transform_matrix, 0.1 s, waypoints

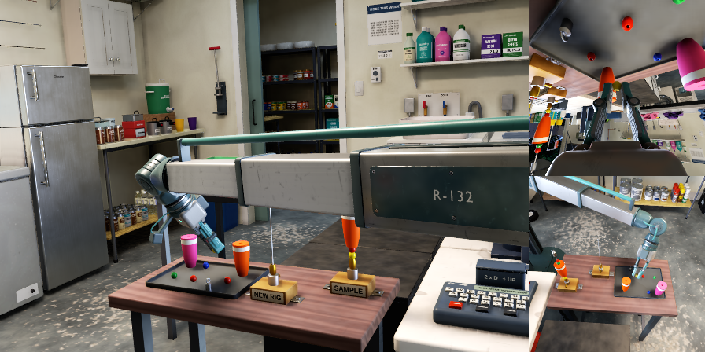R 830 -499 869, -28 -49 -82, 87 -50 0, 14. Camera 169 520 1229, 45 -88 -16, -89 -45 -5
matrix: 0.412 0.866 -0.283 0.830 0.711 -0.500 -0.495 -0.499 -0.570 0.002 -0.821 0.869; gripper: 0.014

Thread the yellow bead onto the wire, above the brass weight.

matrix: 0.404 0.870 -0.283 0.765 0.713 -0.493 -0.499 -0.484 -0.574 0.000 -0.819 0.970; gripper: 0.010
